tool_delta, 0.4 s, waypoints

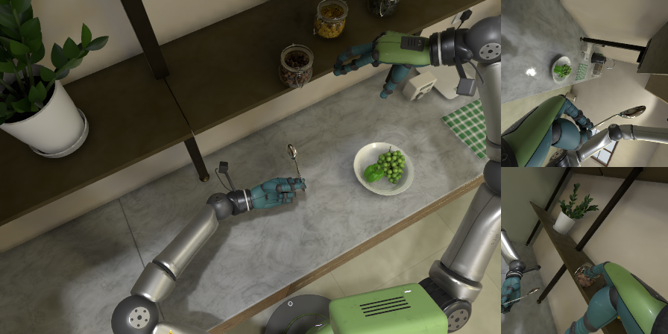R 204 579 474, -42 90 8, -86 -43 27, 96, tips 15 -13 123, 24 104 125, 6 106 125, -10 40 66, -21 39 59. L 89 838 351, 87 -48 -13, -46 -68 -57, 0, tips 15 -38 125, 24 -49 125, 7 -52 124, -10 -43 56, -22 -42 51. Camera 2173, -4 90 44, 100 5 0

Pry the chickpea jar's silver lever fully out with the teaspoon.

R486588526500500502500t500500500i500502500m500500499r500500500l501500500 L536508511526495517501t506475489i498505497m499510494r500500500l501501500
